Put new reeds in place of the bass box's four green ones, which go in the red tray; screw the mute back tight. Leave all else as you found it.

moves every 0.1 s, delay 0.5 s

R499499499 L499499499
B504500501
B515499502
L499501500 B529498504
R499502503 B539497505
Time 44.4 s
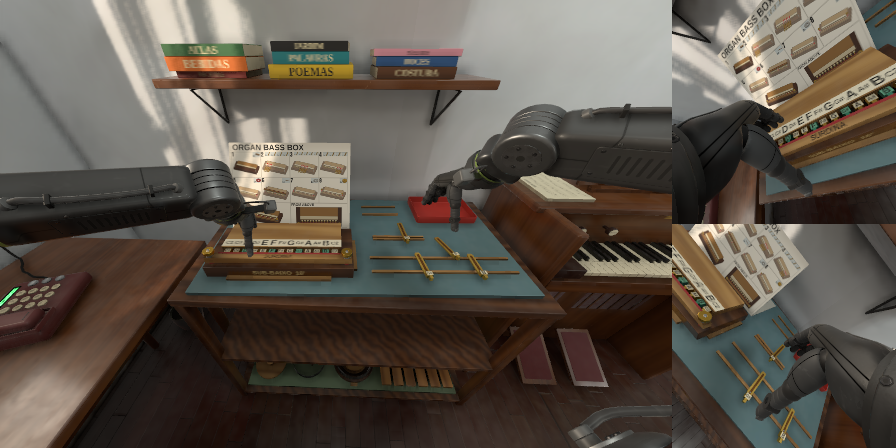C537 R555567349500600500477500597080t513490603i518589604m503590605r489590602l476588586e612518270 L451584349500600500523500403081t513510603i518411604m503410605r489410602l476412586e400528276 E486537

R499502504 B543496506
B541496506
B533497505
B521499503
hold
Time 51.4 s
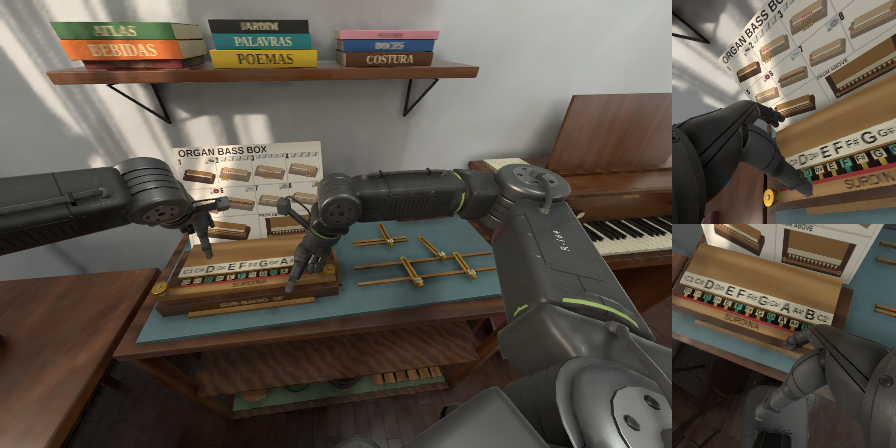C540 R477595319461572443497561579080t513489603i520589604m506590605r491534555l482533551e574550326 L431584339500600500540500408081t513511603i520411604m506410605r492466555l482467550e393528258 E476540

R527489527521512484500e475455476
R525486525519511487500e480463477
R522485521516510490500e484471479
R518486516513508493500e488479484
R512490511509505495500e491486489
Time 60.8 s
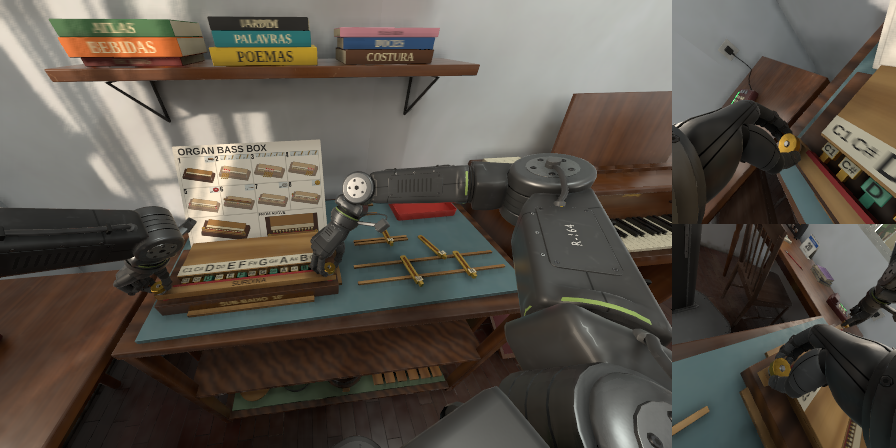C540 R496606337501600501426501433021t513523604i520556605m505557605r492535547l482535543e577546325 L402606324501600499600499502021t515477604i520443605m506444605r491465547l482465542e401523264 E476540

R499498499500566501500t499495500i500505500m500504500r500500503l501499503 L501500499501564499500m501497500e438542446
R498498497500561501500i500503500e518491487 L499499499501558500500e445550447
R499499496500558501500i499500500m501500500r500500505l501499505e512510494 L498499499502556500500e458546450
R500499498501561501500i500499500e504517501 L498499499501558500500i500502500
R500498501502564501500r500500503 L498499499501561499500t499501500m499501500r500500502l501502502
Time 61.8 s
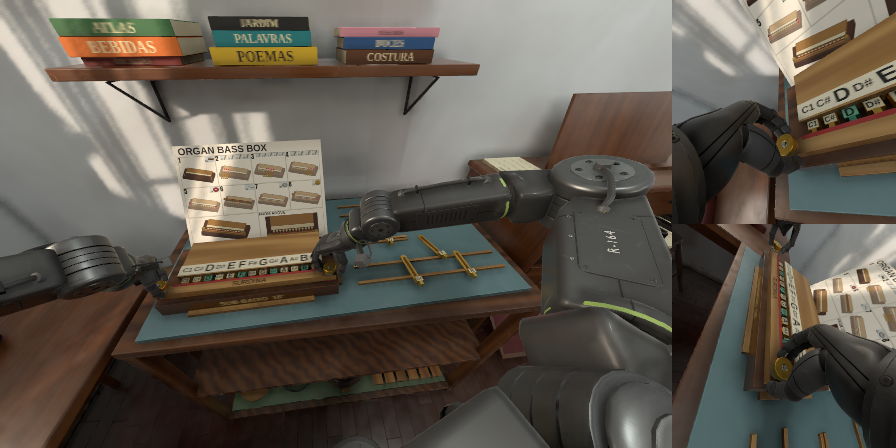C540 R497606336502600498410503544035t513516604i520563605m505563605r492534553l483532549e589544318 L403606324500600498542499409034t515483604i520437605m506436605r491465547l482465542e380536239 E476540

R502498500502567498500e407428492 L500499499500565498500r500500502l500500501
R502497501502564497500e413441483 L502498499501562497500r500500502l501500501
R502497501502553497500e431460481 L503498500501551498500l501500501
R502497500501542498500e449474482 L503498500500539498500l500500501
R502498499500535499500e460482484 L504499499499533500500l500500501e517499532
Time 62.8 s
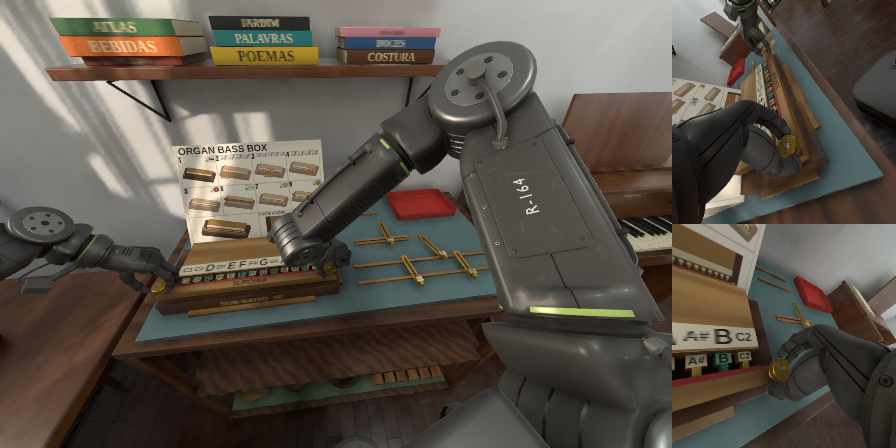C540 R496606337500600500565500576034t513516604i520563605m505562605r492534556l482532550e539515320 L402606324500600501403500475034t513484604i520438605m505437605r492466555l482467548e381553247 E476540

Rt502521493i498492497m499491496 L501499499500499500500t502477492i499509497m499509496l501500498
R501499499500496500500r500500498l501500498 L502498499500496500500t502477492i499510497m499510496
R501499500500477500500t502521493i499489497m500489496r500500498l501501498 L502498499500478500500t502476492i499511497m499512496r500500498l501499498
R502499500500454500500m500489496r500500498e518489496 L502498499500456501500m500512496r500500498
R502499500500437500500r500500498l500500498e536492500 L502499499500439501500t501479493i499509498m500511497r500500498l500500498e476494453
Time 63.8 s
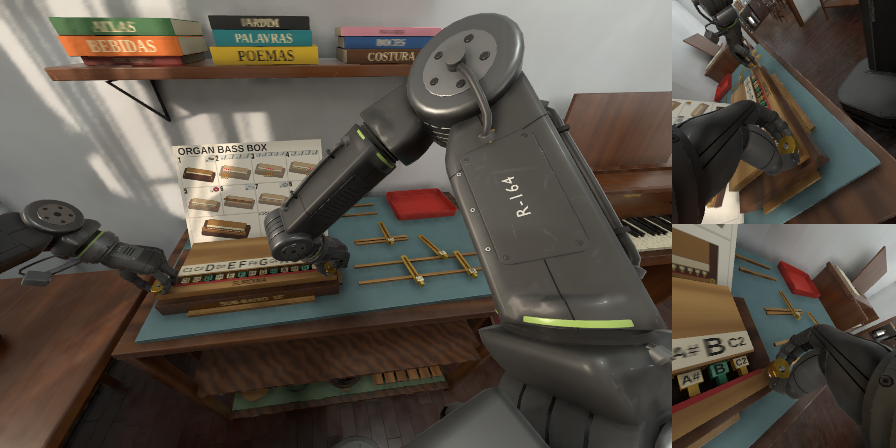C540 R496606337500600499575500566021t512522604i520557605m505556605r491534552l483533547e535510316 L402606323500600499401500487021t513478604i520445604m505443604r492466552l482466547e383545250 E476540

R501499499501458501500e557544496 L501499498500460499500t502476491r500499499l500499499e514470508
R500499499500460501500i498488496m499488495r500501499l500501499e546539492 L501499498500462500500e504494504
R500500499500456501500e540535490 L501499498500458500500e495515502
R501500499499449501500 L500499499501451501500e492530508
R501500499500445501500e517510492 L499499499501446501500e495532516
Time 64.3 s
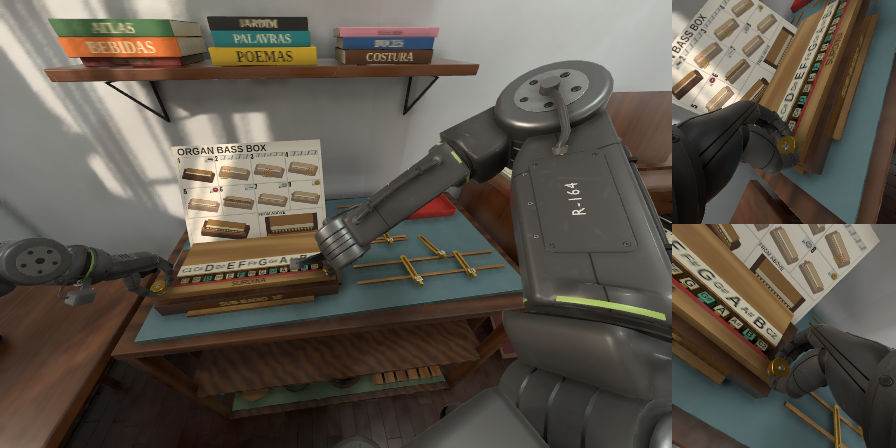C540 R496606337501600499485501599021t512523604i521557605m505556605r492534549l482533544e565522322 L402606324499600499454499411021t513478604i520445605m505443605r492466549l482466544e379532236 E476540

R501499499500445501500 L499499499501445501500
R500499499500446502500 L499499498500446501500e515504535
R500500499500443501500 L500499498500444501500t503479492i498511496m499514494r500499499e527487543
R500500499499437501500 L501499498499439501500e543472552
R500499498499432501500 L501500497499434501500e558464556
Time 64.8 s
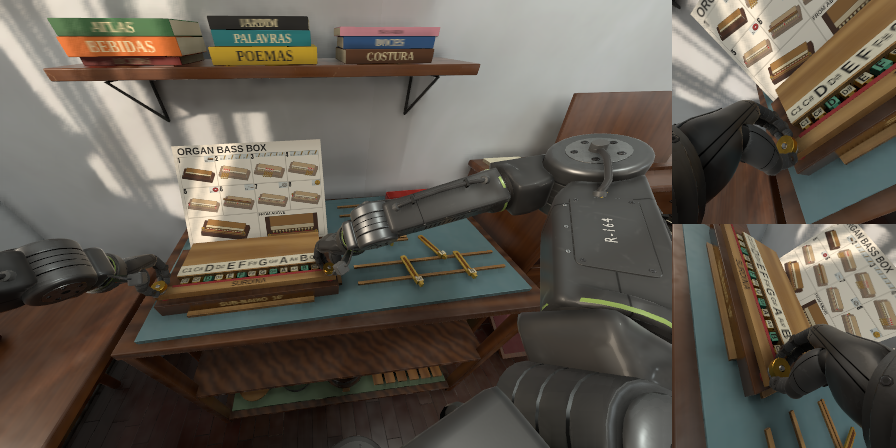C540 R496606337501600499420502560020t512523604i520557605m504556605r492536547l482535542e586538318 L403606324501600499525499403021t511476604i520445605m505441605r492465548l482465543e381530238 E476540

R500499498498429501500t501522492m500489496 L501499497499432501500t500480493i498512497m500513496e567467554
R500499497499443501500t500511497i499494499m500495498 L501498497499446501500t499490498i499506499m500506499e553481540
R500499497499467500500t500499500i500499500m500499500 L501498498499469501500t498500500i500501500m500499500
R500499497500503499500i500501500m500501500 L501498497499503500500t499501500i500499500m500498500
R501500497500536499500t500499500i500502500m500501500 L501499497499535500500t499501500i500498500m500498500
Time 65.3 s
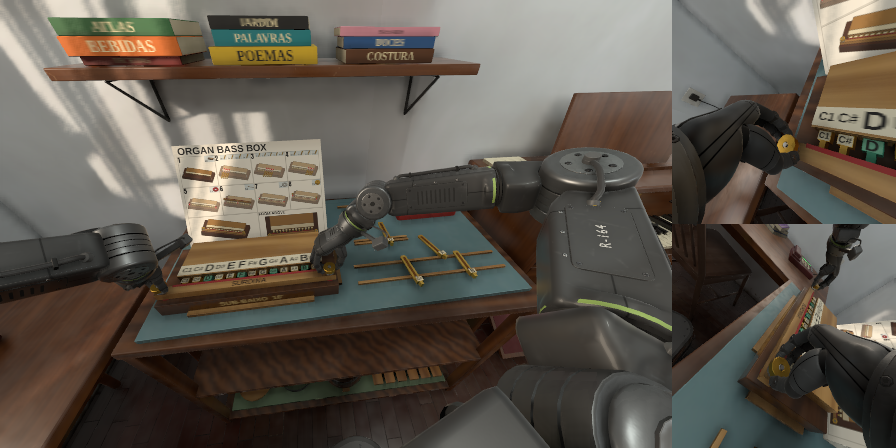C540 R496606337501600501403502477020t513524604i520558605m504556605r492536547l482535542e585543320 L402606324501600501590499456021t515476604i520444605m505442604r492464547l482465543e389530253 E476540

R501500498500559499500t500499500i500502500m500502500 L502499497499556500500t499501500i500498500m500498500e469497469
R501499498500569500500t501498500i500503500m500503500 L502500497499566500500t499502500i500497500m500497500e448517455
R500498498500568501500t501497500m500503500 L502500498500566499500t499503499i500497500m500498500e439536448
R498498498500562501500i500501500m500502499e520488485 L500500499501561499500m500500499e442548447
R498499497500558501500t500498500m500501499e513504492 L499499500501557500500t500501500m500502500e453549449
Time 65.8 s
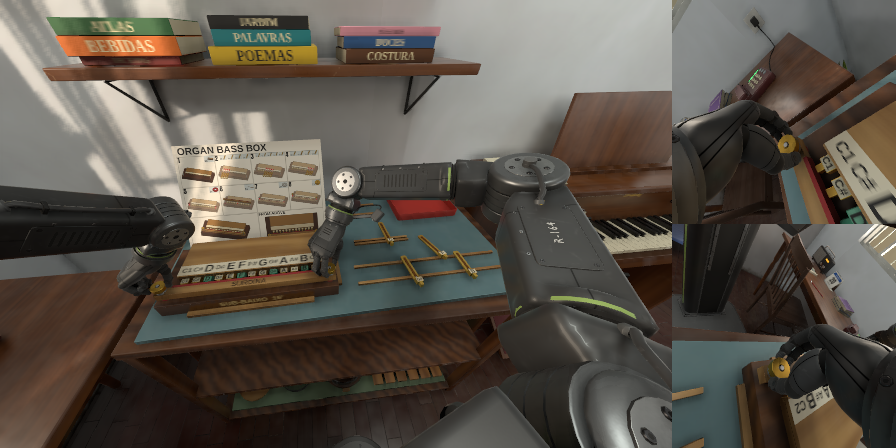C540 R496606337500600500439500421024t513521604i521559605m504557605r492536547l482535542e574546325 L402606324500600500598500519024t515478604i520443605m504441605r492464547l482465543e407521266 E476540

R499499498500560501500t500498500r500498502l500499501e504518500 L498499499501558500500i500501500
R500498499501564501500m501500500r500499505l500498504 L498499499501561500500i500502500e477529460
R500497501502564501500i499500500r500499504 L499499498501562500500
R499498501502562501500l501499505e465496520 L498499499501559500500
R498499500502560501500r500500502e450478522 L497499500502557500500e494523493
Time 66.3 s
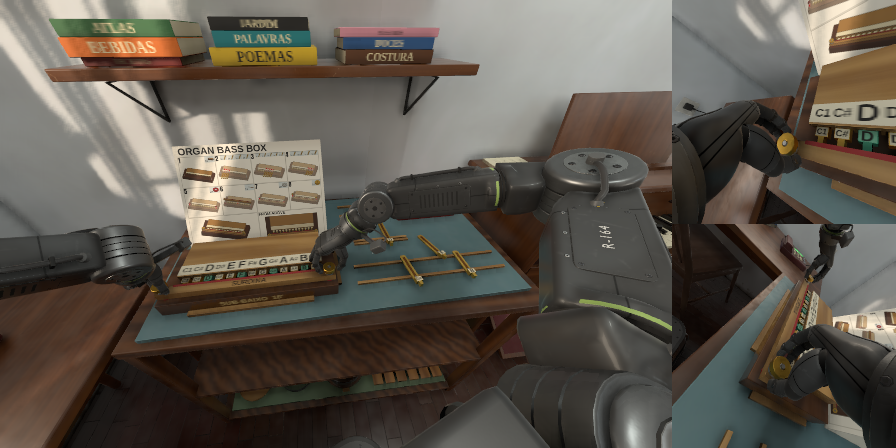C540 R497606337502600500400502504031t513519604i521562605m504562605r492536547l482535542e588541318 L403606324501600499575499434031t514482604i520438605m504438605r492464547l482465543e387528249 E476540

R498499499501560500500l501500503e435457519 L498499501502558499500m500501499
R499499499501562499500r500500502e418435509 L499500500501560499500
R501498500501566498500r500500502l500500501e407428496 L500499499501564498500t499502500i500499500m501499500r500501504l500500502
R502497501502567497500e409436485 L501499499500564498500i500498500m501498501r500501503l500501503
R503496501502557497500r500500501e425454480 L502498499501555498500r500502505l501502505
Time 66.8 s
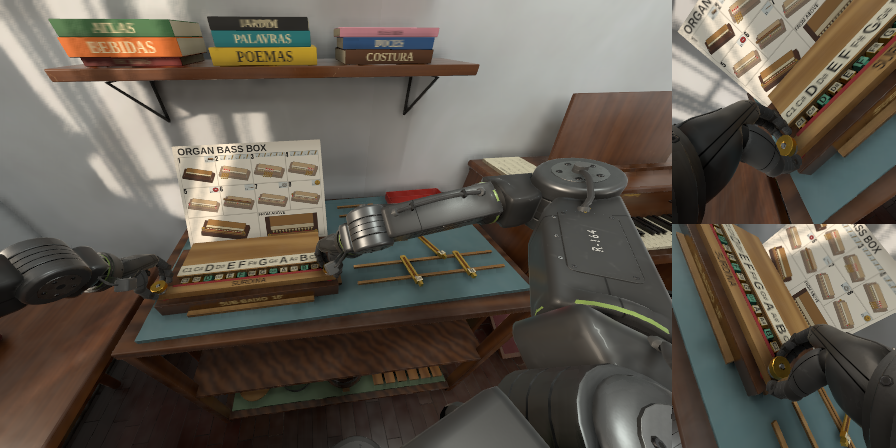C540 R496606337501600498445502583033t513517604i520562605m505563605r492534552l482533547e584546321 L403606323499600498493498400030t514482604i520440605m504439605r492464547l482465543e377540233 E476540

R502496500502545498500r500500501e444470481 L503498499500543498500t499501500r500500503
R502497500501536499500e456479482 L503498499500535499500r499499503l500500502e516503531
R501498499501533499500e464487486 L503500499499532500500r500500502l500500502e520484534
R501499500500525499500 L501499500500524500500e520474528
R501499500500514499500 L500498500
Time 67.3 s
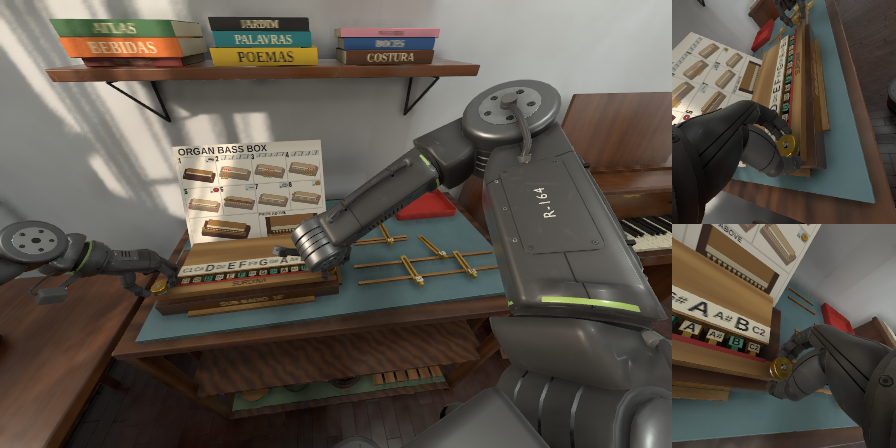C540 R496607337498600498527503596033t513517604i520562605m505563605r492534554l482533550e551522324 L402606324498600499422498437031t514483604i520439605m505439604r492465549l482465544e378551240 E476540

Lr500501501l500500501
L501499498500501501500
hold
L501499499r500500501
Rt500505500i500495500m500495500 Lt500495500i500506500m500506500
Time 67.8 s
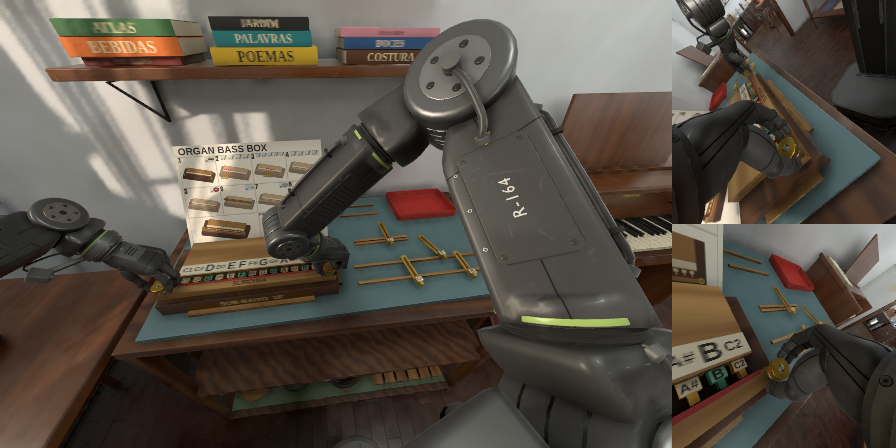C540 R496606337500600500582500557033t513517604i520562605m505563605r492534555l482533550e532512317 L403606324501600500400501499033t513484604i520438605m505438605r492465554l482467549e386548254 E476540

Rt500510500i500489500m500489500 Lt500489500i500510500m500510500
Rt500504500i500499500m500499500 L501499499500499500500t500497500i499501500m500502499
R501499499500499500500t500509498i500499499m500499499r500500498l500500499 Lt500491498i499501499m500501498r500500498l500500498
Rt501516495i499495498m500496497l500500498 Lt501484495i499504498m500505497l501500498
Rt501518494i499492498m500494497r500500497l501500498 L502499499500499500500t501481494i499507498m500507497r500500497
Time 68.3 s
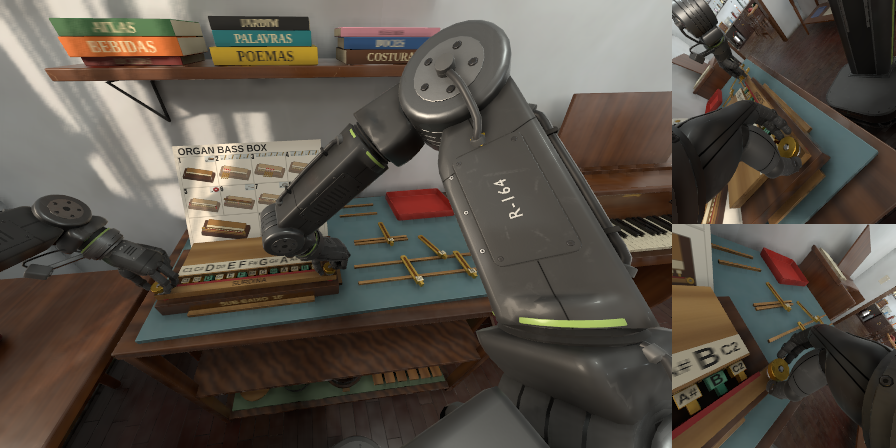C540 R496606337500600500585500553033t513517604i520562605m505563605r492534555l482533550e531512317 L402606324500600500400500503033t513484604i520438605m505438605r492466555l482467550e387546256 E476540

R502499500500484501500t501519494i499490498m500491498l501501498 L502499499500484500500t501481494i499508498m500509497l501500498
R502499500500460501500r500500498l501500498e515489495 L502499499500462500500r500500498
R502499500500441501500r500500498l500500498e530489497 L502499499500443500500r500500498l500500498e476498455
R502500499500432500500r500500498l500500498e553503507 L502498499500434500500r500500498l500500498
R501500499500432500500t501520494r500500498l500500498e574524517 L501498500501434500500r500500498
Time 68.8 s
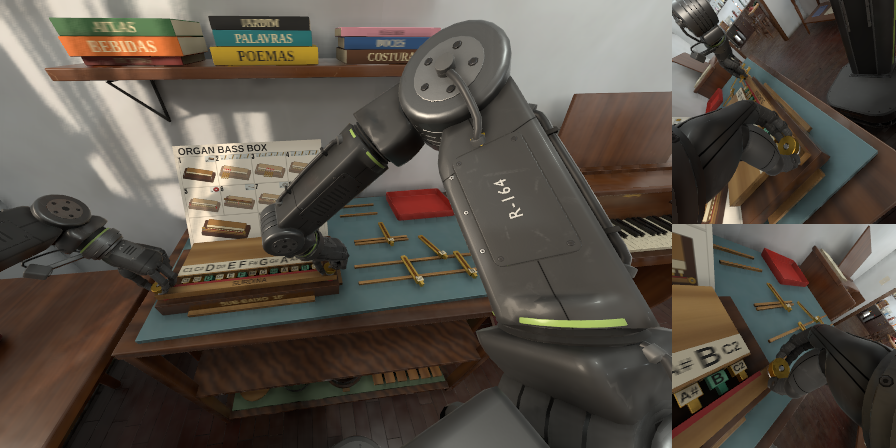C540 R496606337500600500584500554023t513522604i520558605m505558604r492534554l482533549e532512317 L402606324500600500400500502023t513479604i520444604m505443604r492466554l482467549e387546255 E476540

R501500499500436501500e586542519 L502499500501439500500
R501500499500441501500m499492497r500501498l500501498e587552513 L502499500502444499500t503482495m499510497r500500498l500499498e508457489
R501500499500447501500e578553504 L501499499502450499500e514457501
R501500500501451501500e566550496 L501499499501454499500e512470505
R501500500500453501500e555545492 L501499498500456499500r499499499l500499499e504493505
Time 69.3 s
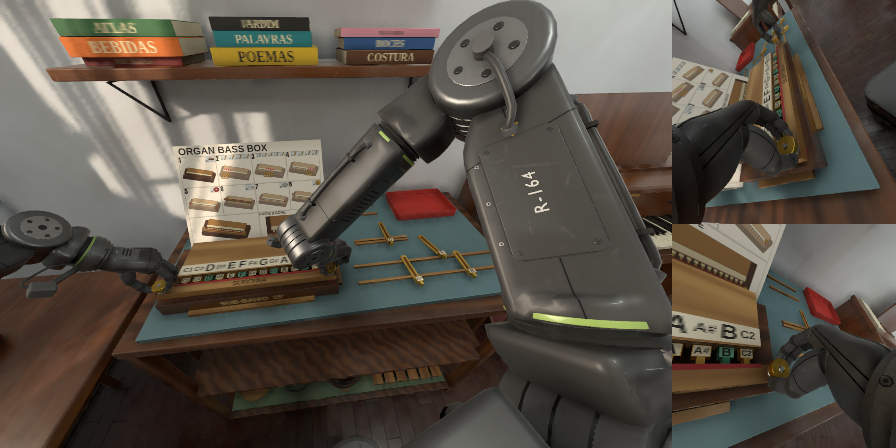C540 R496606337500600500549500587021t514522604i520556605m506556605r492534551l482533546e541509317 L402606324499600499410499456021t512478604i520445604m506443604r492466551l483467546e380544243 E476540

R501500500500450501500r499501499l500501499e544538489 L501500499500452500500e495517505
R502500499500446501500 L500499500501447501500e493532511
R501500499500444501500e517511492 L499499500501444501500t505484495i499509498m500512496r500499499e498530520
R501500500500445502500 L499499499501445501500
R500500500499446502500 L500499499500447501500e517499537
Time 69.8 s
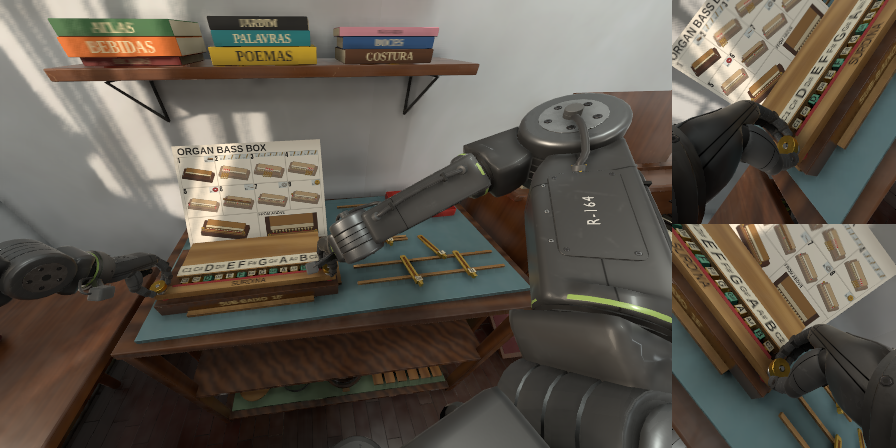C540 R496605337501600499453501588021t514523604i520557605m505557605r492535548l482534543e575529321 L402605324500600499485499401021t512477604i520444605m505443605r492466548l482466544e381527236 E476540

R500500500499442502500 L501500498499443500500e532479547
R500500500499436501500 L501500498499438500500e548464554
R500500499499430502500t499518494 L501500498498433501500e563459557
R500500499498430502500t499515495i499492497m500493497 L501500498498432501500t501486496i498508498m499510497r500499500e569467554
R499499498498448502500t500506498i499496499m500497499 L501499498499449501500t500494499i499504499m500504499e554480538
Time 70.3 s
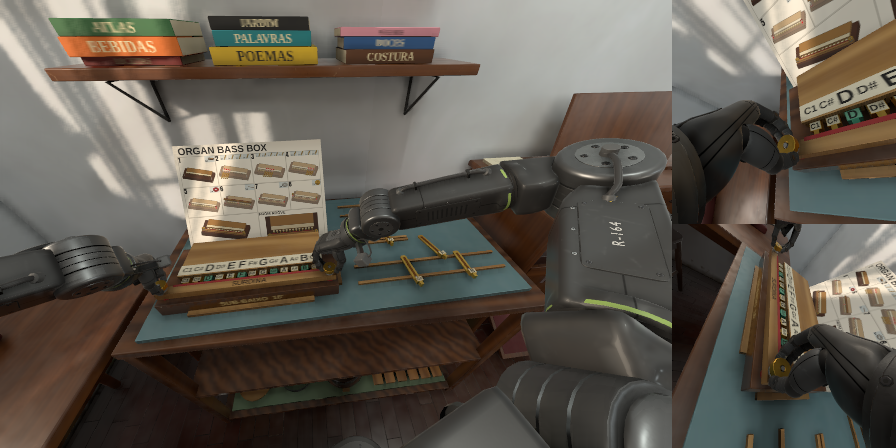C540 R496605337502600500404502526021t513523604i520557605m504557605r491536547l482535542e588538317 L402605324501600500559500419021t514477604i520444605m505442605r491465547l482465543e381536242 E476540

R499499498499474501500t501499500i500501500m500499500 L501498498500474501500t499500500i500499500m500499500r500501500
R499499498500510500500t501499500m500501500 L501499497500510501500t499501500m500498500r500501500
R500500498501541499500t500499500i500502500m500502500 L501499497499540500500t499501500i500498500m500498500
R501500498501562499500t500499500i500502500m500503500e539491481 L501500497499560500500t499502500i500498500m500498500e459504464
R500498498500569500500t500496500i500504500m500504500 L502500498499567500500t499503499i500496500m500496500e439526452
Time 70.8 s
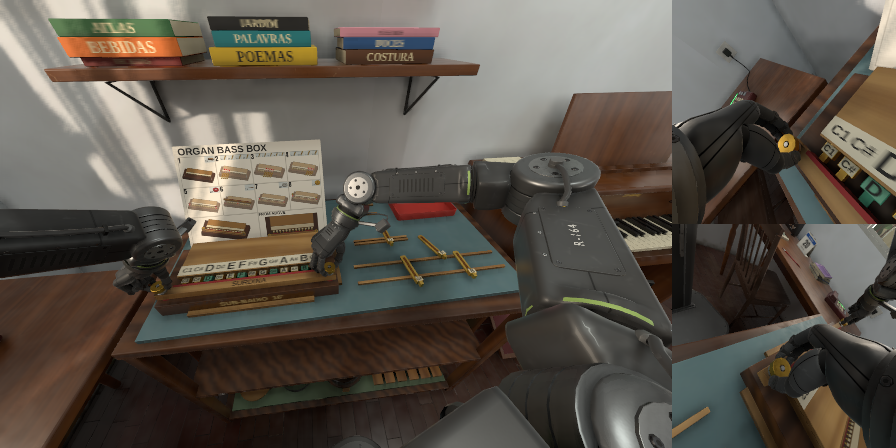C540 R496606337501600501418502443021t513523604i520557605m504557605r491536547l482535542e577546324 L402606324501600500599499490021t515477604i520443605m506443605r492465547l482465543e401522263 E476540

R499498499500567502500i500503500 L501500499500565500500i500497500e434544446
R498498498500561502500e519492487 L499499500501559500500t500502500m500498500e444550447
R499499497500558501500t499498500i499500500m500499500r500500501l500499503e513510493 L498499499501556500500i500501500e458544451
R500499498500561501500i500499500m501499500r500499505e504519501 L498499499501559500500i500501500e469537454
R500498500502564501500l501498505 L498499499501562499500t500501500m500501500r500500502l500500502
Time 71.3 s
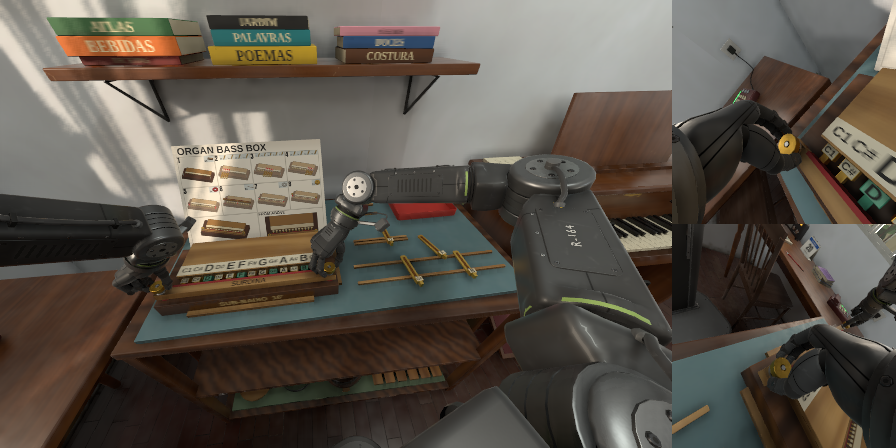C540 R496606337502600501414502449027t514521604i520560605m504561605r491536547l482535542e580545322 L402605323500600500599500483027t515479604i520440605m505440605r492465547l482465543e402518261 E476540

R499497501502564501500r500499502l500499502 L498499499501561499500t499501500r500501503l500501503
R498497501502561501500r500500502l500500501e462492520 L498499499502558499500r500501506l501502503
R498499500502560501500l500500501e447475521 L498498500502557499500l500501504e493527496
R499499499502560500500e431452517 L498498501502557499500
R500499500501562498500r500500502l500500501e416432506 L498499500501560499500t499501500r500500502l500500503
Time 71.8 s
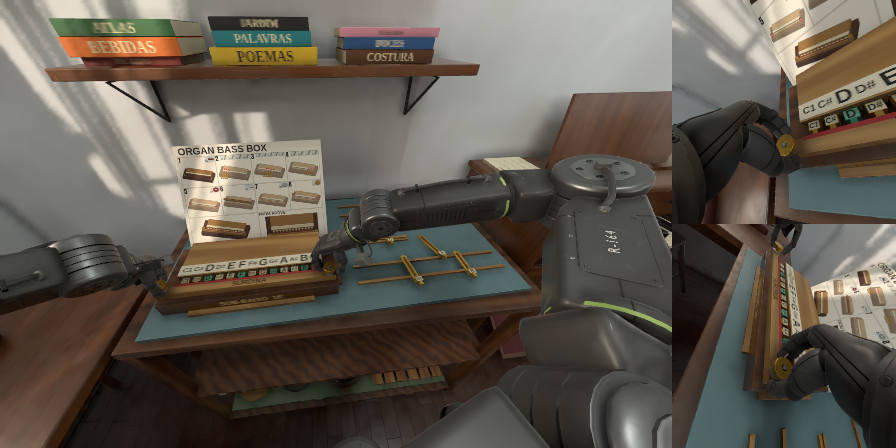C540 R497606336502600498410503542033t513517604i520563605m505562605r491535549l482534545e589544317 L403606324500600498544498410033t514482604i520438605m505436605r492465547l482465543e380536240 E476540

R501498501501566497500l500500501e407428493 L499500499501564498500
R502497501501565497500l501500501e412439483 L501499499500563498500r500500501
R502497500502555498500r500500501l501500501e430458481 L503498499501552498500r500500501
R502497500501543499500e448473482 L503498499500541499500
R502498500501535499500r500499501l500500501e459481483 L503499499500533500500e517498532
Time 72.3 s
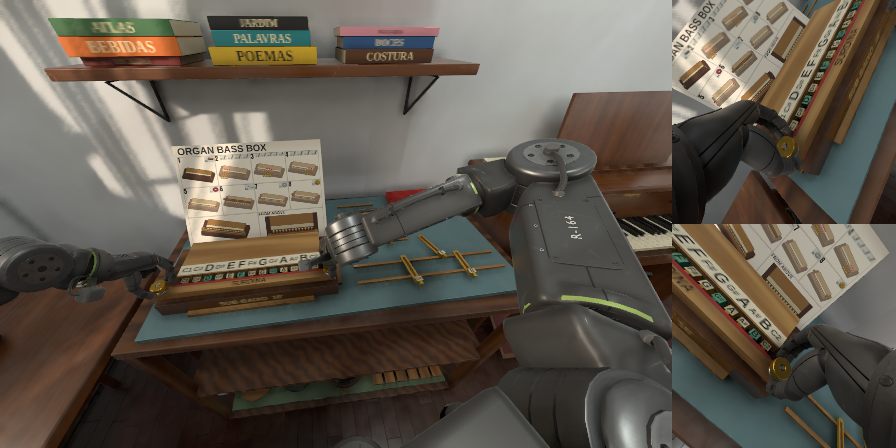C540 R496606337498600498482501598033t513516604i520562605m505562605r491535553l482533548e572538325 L402605324499600499457498410033t513483604i520438605m505437605r492466553l482467548e376545233 E476540

R501498499500532499500t499501500i500499500e467489487 L503499499499530500500t500499500i500502500m500501500e521479534
R500499499500522499500t499507500i500493500m500494500 L502498500499522500500t500494500i500507500m500507500e520474529
Rt500508500i500492500m500492500 L500497500t500491500i500506500m500509500
R502499500t501505500i499498500m500498500r500500499 L500498500500503501500t500496500i499501500m500500499
Rt501510498i499496499m500497499r500500498l500500498 Lt500490498i499501499m500500499r500500498l500500498
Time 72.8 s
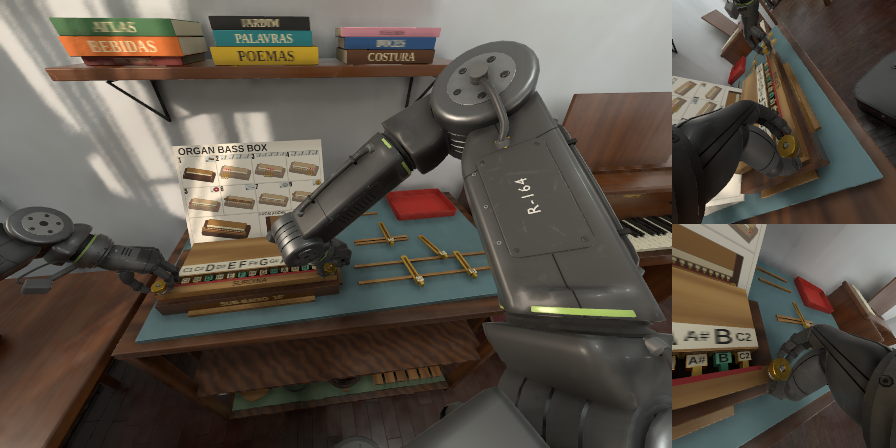C540 R496606337499600500565501576033t513516604i520562605m505562605r491534555l482533549e540515320 L402606324500600500403500474034t513484604i520438605m505437605r492466555l482467550e381553247 E476540

R501499499t502518494i499493497m499494497r500500497 L501499499500499500500t501483495i499505498m500504497
R501500499500498500500t502519494i499492498m499493497l501500498 L502499499500497500500t501482495i499507498m500506498r500500497l501500498
R501499500500480500500t502520493i499489497m500490497r500500498l501501498 L502499499500480500500t502481494i499510498m500509498l501499498
R502499500500456501500t502519494r500500498e518489496 L502499499500458501500r500500498
R502499499500438501500r500500498l500500498e536492500 L502499498500440501500t502481494r500500498l500500498e475497452
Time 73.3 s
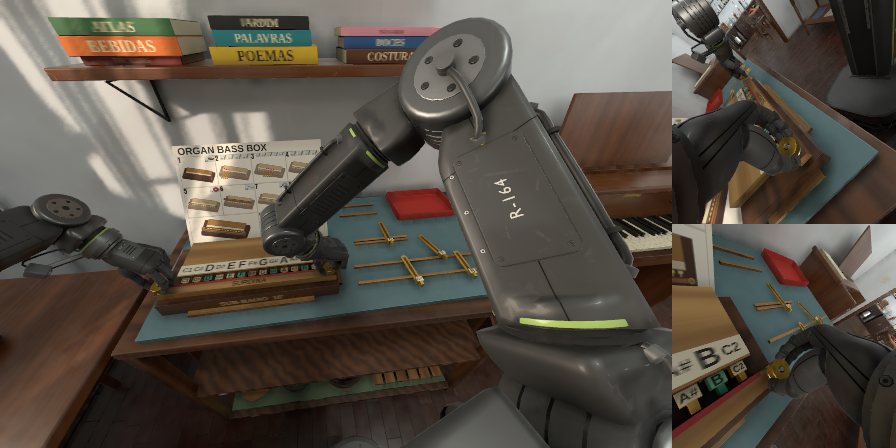C540 R496606337500600500584500554024t512521605i521558606m505558605r491534556l482533550e531511316 L402605324500600500400500503025t513481605i520444605m505443605r492466555l482467550e387546256 E476540

R502499498500431500500t501520493i498492498r500500498l500500498e559507510 L502499499501433500500r500500498l500500498
R501500499500433500500e578528518 L502498499501435499500r500500498
R501500499500437501500r500501498l500501498e587544518 L502499500502439499500t504481494m499509497r500500498l500500498
R501500499500442501500e585553511 L502499499501445500500e510454493
R502499499500448501500e575553502 L501499499501450500500e515455503
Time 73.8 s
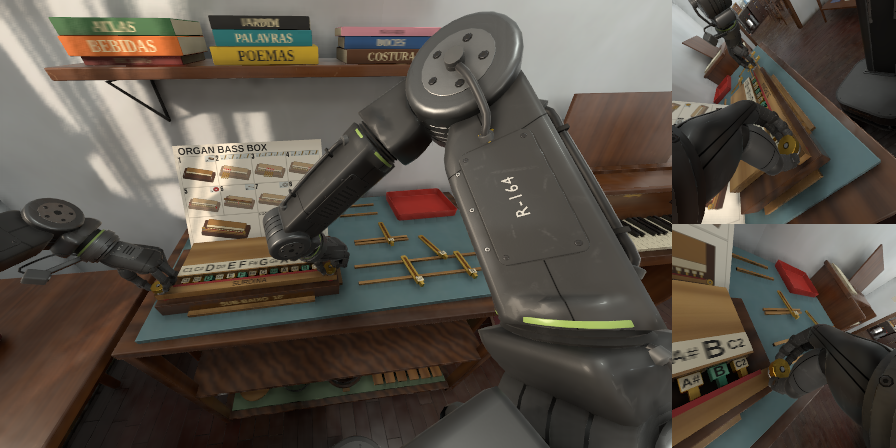C540 R496606337500600500570500571021t513522604i520556605m505557605r492534552l482534547e534510316 L402606324500600499402499481022t513478604i520444605m506443604r492466552l483466547e384545250 E476540

R502499500500452501500t499519494i499490497r500501498l500501499e563549495 L501499498501455499500t504481494i499509497m500508497r500499499l500499499e512472506
R501500500500454501500e552544491 L502499498501456500500e503496504
R501500499500450501500e541535488 L501499498501452500500e495519506
R502500499500445501500 L501499499501446501500e494533513
R502500499500443501500e515511493 L500499500501444501500t506483495i498511497m499511496r499499499e499527522
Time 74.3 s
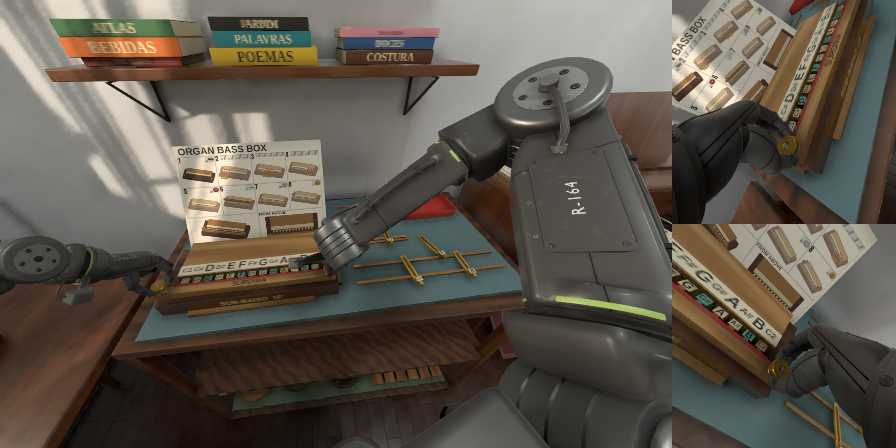C540 R496606337501600499487501599021t514523604i520557605m505557605r492534549l482534544e565521322 L402606324499600499453499412022t512478604i520444605m505443604r492467549l482466544e379534236 E476540

R501499500500445502500 L500499499501445501500
R501500500499446502500 L501499499500446501500e520494539
R501500501499441502500 L502500499500443500500e536475549
R501500500499434501500 L502500499499437501500i498512496m501508497r500499500e553461556
R500500500499430502500 L501499499499433501500e565460557
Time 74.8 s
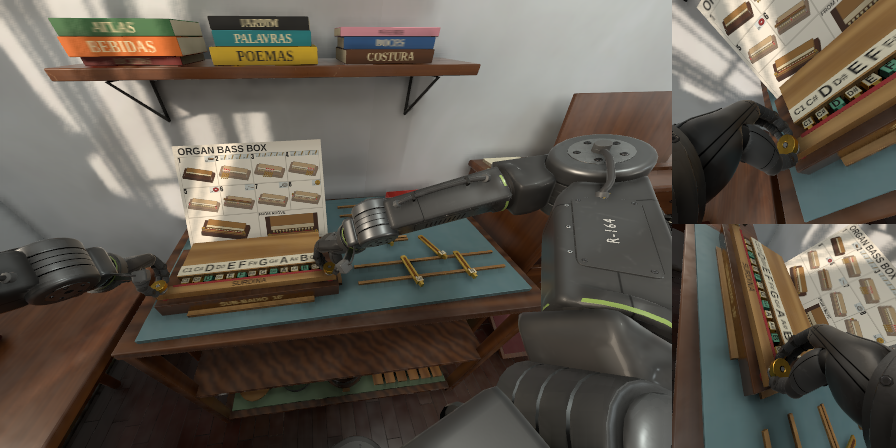C540 R496606337502600499416502555021t512523604i520556605m505558605r492535547l482536543e586538318 L403605324501600499532499405022t511477604i520443605m505442605r492466548l482465543e380532238 E476540

R500500499498432502500t500514496i499493499m500492498r500501500 L501498499499435502500t501488496i499510497m500506498e564472550
R500499499498453501500t500505499i500498499m500497499 L501498499500454502500t499496499i500503500m499502500e545487533
R500499498499480500500t500499500i500500499m500501500r500499500 L501498499500481501500t499500500i500499500m499499500r500501500
R500499498500518499500t500499500i500501500r500499500 L500498498500516501500t500501500i500499500m500499500
R500500498500547499500t499498500i500501500m500502500 L500499498500545500500t500501500i500498500m500498500
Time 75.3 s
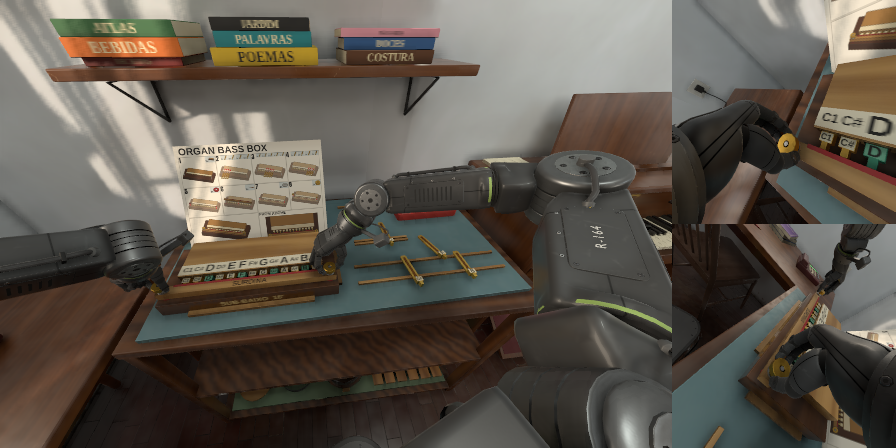C540 R496606337502600501405502469021t513523604i520556605m505558605r492535547l482536543e584544321 L403606324502600500593498464021t515477604i520442605m504443604r491465547l482465543e391529255 E476540

R501500499500564500500t500498500i500502500m500502500e539489480 L501499498500562500500t500502500i500498500m500498500e460503463
R500499499501569501500t500496500i499504500m500503500 L502500498500567500500t500503500i500497500m500497500e442525452
R499498498501565501500m500503500e525481482 L501500499500563500500m500497500e438542447
R498498497500560502500t500498500i499503500e518495488 L499499500501558500500e447549448
R499499497500558501500i500501500m500499500e511513495 L498499500501557500500e460545452
